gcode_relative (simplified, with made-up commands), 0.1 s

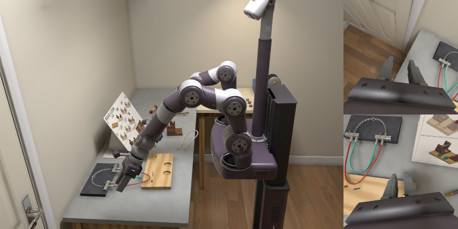R 513 -225 90, 55 17 -82, 29 -96 0, 20. L 546 260 206, 52 21 -83, 30 -95 -6, 41. Base. Camera 226 1294 1021, 8 -90 -43, -100 -7 -4

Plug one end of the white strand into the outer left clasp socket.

T1 G91 G1 X-17.1 Y-14.5 Z0.0 A0.4 B-0.6 C2.6 S19.9
T2 G91 G1 X-0.4 Y-0.3 Z0.3
